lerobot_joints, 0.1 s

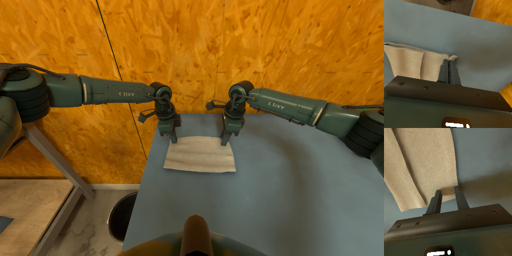R joints 83 28 -89 77 -91 81 -39, 542 -114 823, 0 13 -99, 100 -3 0, 31. L joints 99 20 -117 75 -69 63 -44, 543 83 817, 0 -14 -99, 100 -3 1, 3. Torso joints 309. Base. Camera 114 2 1246, 76 2 -65, 2 -100 0
{"right_j1.pos": 82.7, "right_j2.pos": 27.8, "right_j3.pos": -88.5, "right_j4.pos": 76.9, "right_j5.pos": -90.9, "right_j6.pos": 80.8, "right_j7.pos": -39.3, "right_grip.pos": 28, "left_j1.pos": 98.8, "left_j2.pos": 20.0, "left_j3.pos": -116.7, "left_j4.pos": 74.7, "left_j5.pos": -69.2, "left_j6.pos": 63.3, "left_j7.pos": -44.0, "left_grip.pos": 3, "t1.pos": 309.4, "forward.pos": 0.0, "left.pos": 0.0, "turn_left.pos": 0.0}

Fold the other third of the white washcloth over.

{"right_j1.pos": 82.1, "right_j2.pos": 27.6, "right_j3.pos": -88.8, "right_j4.pos": 76.6, "right_j5.pos": -91.3, "right_j6.pos": 80.2, "right_j7.pos": -39.5, "right_grip.pos": 28, "left_j1.pos": 98.6, "left_j2.pos": 20.0, "left_j3.pos": -116.8, "left_j4.pos": 74.6, "left_j5.pos": -69.2, "left_j6.pos": 63.3, "left_j7.pos": -44.0, "left_grip.pos": 5, "t1.pos": 309.3, "forward.pos": 0.0, "left.pos": -0.3, "turn_left.pos": 0.0}
